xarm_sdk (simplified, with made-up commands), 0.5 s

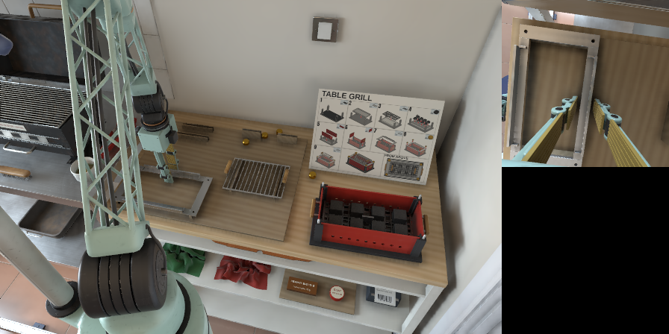R 554 315 33, 0 0 -100, 99 16 0, 42. Base. Camera -176 -402 1054, 61 32 -72, 41 -91 -5
arm.set_servo_cartesian([553.8, 315.1, 33.5, -179.8, 0.1, 99.0])
arm.set_gripper_position(203)
base.move(0.0, 0.0, 0.0)

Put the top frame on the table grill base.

arm.set_servo_cartesian([553.6, 315.0, 33.9, -180.0, 0.1, 99.1])
arm.set_gripper_position(16)
base.move(0.0, 0.2, 0.0)
